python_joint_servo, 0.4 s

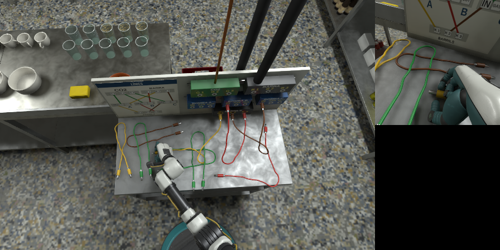R joints 26 -10 59 -15 -40 48, 631 -125 847, 26 38 -89, 86 -51 3, 13, tips 17 27 106, 17 67 108, 6 43 74, -10 40 67, -21 39 60. Torso joints 444. Base. Camera 299 -110 2003, 30 -19 -93, -55 -83 -1
arm.servo_j([0.457, -0.169, 1.033, -0.257, -0.696, 0.835])
arm.gripper.move(0.013)
arm.move_thumb(0.017, 0.027, 0.106)
arm.move_index(0.017, 0.067, 0.108)
arm.move_middle(0.006, 0.043, 0.074)
arm.move_ring(-0.010, 0.040, 0.067)
arm.move_little(-0.021, 0.039, 0.060)
torso.move(0.444)
base.move(0.000, 0.000, 0.000)

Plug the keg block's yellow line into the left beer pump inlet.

arm.servo_j([0.422, -0.154, 1.074, -0.211, -0.715, 0.816])
